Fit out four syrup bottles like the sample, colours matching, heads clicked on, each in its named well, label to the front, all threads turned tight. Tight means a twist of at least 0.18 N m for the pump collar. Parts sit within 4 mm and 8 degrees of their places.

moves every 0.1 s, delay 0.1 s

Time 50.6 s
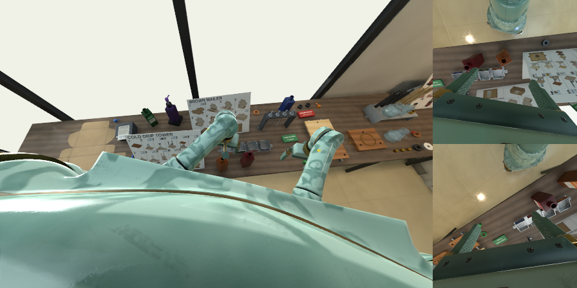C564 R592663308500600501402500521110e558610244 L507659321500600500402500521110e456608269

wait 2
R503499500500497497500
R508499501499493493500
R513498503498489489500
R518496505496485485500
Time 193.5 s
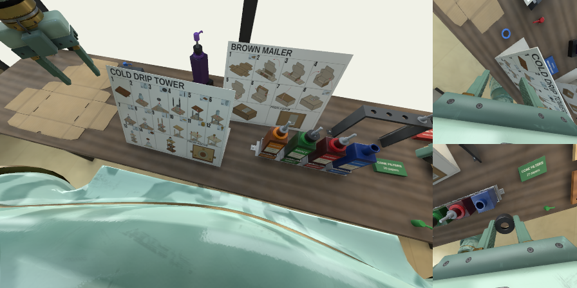C564 R627583284500600499596500473037e633509213 L407568336502600501587498550064e368533276

R451496519500471501500 L476507537500474501500
R450497519501471501500 L479522532500474501500
R450497518501472501500 L483534524500473501500
R450499518500472501500 L488544516501472501500
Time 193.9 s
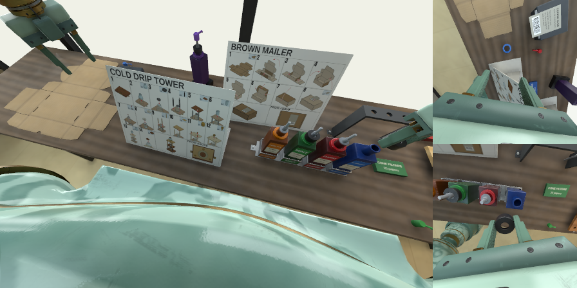C564 R606581292501600499599499517037e631503226 L398573350501600500560500580064e372535285

R450500519500471501500 L493550510501473500500
R449501519501471501500 L496553506501483500500
R449501519501471502500e484498542 L498554502501493501500
R450501518500471502500e487510542 L500554500
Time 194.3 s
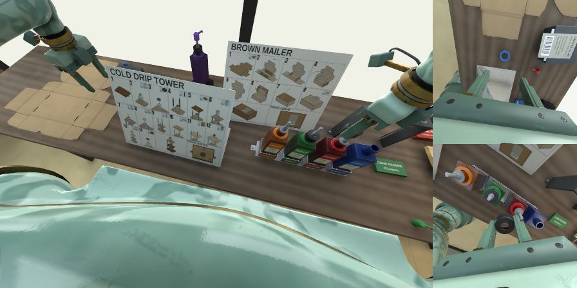C564 R583582300501600499582500558037e624496245 L395595355501600500532500595064e373540286

R451502518500472501500e488518542 L501554499
R451504519501474501500e483517542 L501554499
R454505518501478501500e477511539 L500552500
R465506513500487501500e481511530 L500547499
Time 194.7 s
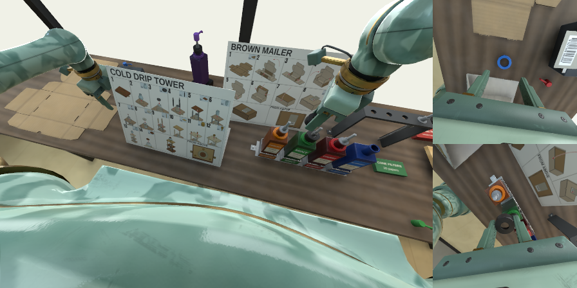C564 R562583307501600499552501586037e616501264 L395618355501600500531500595064e374546287

R477507508e489513520 L500540499
R489505504e496509510 L500522499e504506504
L500507498
R500500500
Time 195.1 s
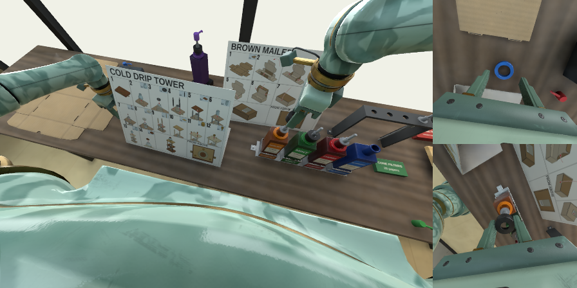C564 R553585310500600499545501589037e610505274 L395632355500600500531499595064e377552289

L500499499
hold
hold
R500505500501500500500 L498508500
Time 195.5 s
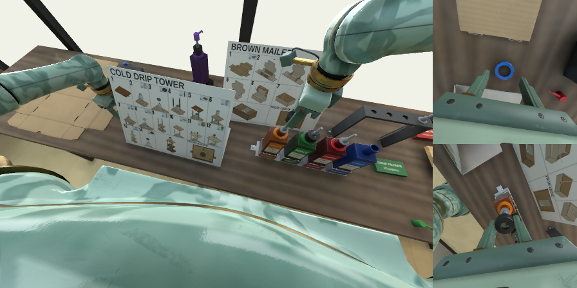C564 R553585311500600499545501589037e610506274 L395632355500600501531499595064e377552290

R500512499501500499500 L496516499
R500521499 L498517499
R499526500 L500514500
R500522500 L500510500
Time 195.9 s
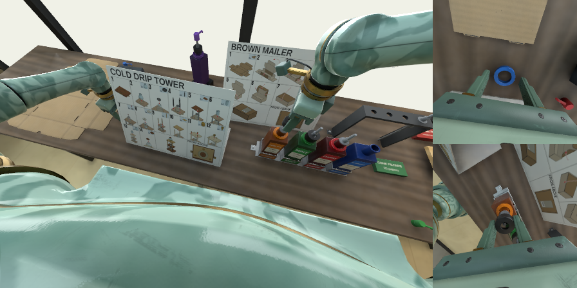C564 R553592311501600499545500589037e610508276 L394638355501600501531499595064e378554290

R500514499500503500500e503513503 L500506499
R500507499500522500500e503508501 L500503499
R500503500501542500500e500503501 L500502499500500499479
R500502500501550500500e501502500
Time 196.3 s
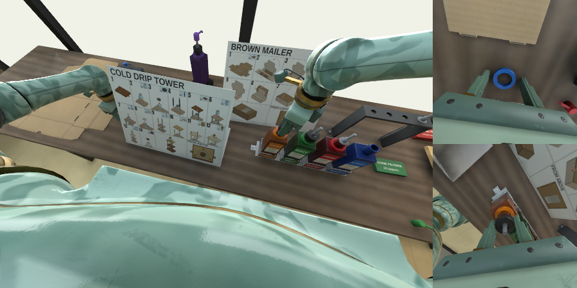C564 R553598311501600499565500576037e610514278 L394641355501600501531499595064e379556291

R499502500500552501500e501503500 L500502500500500500500
R499502500500552501500e500500500 L501502500500500500497
R500502500500552500500e499501501
R500501500500552500500e499502501
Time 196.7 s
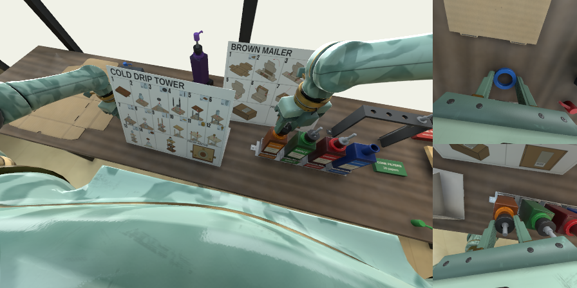C564 R553599311500600500600500507037e610514278 L394641355501600501531499595045e379556291

R500501500500551500500e499501501
R500502500500552500500e501501500
R500501500500552500500e501502500
R500502500500552501500e501503500
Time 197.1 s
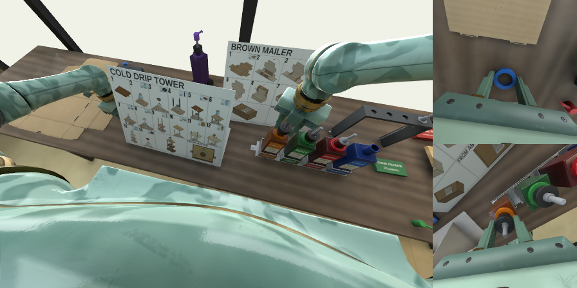C564 R553600311500600500575500434037e610514278 L394641355501600501531499595045e379555291

R500503500500552501500e501503500
R500503500500552500500e500503501
R500503500500552500500e499500501
R500503500500552500500e500502501
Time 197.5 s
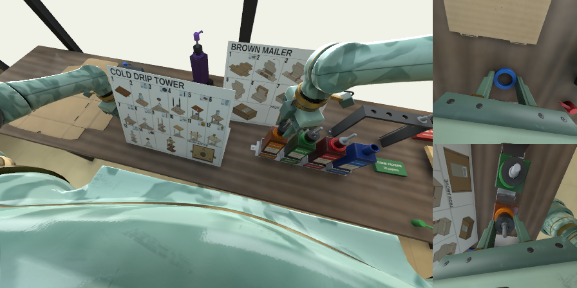C564 R553600311500600500505500400037e610515278 L394641355501600501531499595045e379555291

R500503500500552500500e501501500
R500503500500552501500e501502500
R500503500500552500500e501501500
R500503500500552500500e502503500
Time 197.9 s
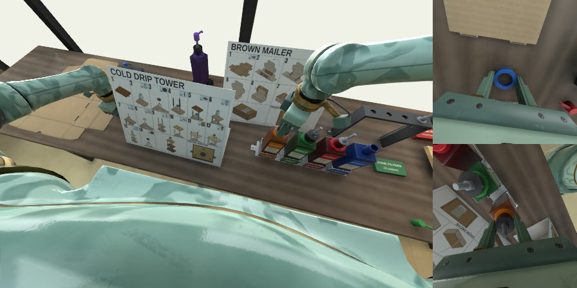C564 R553600311500600500432500427037e610515278 L394641355501600501531499595045e379556291

R500503500500552501500e501503500
R500503500500552501500e501502500
R500503500500552500500e500503501
R500503500500552500500e502503500
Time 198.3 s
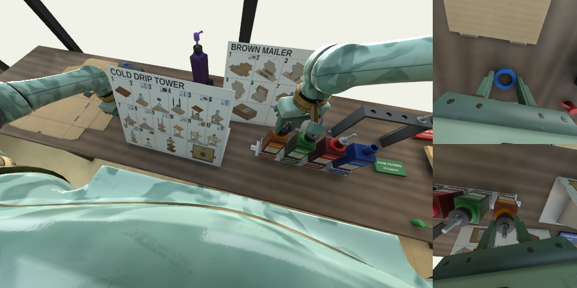C564 R553600311501600500400501497037e610515279 L394641355501600501531499595045e379556291

R500503500500552501500e501502500
R500503500500551501500e501502500
R500503499500552500500e500503501
R500502499500553500500e501502500
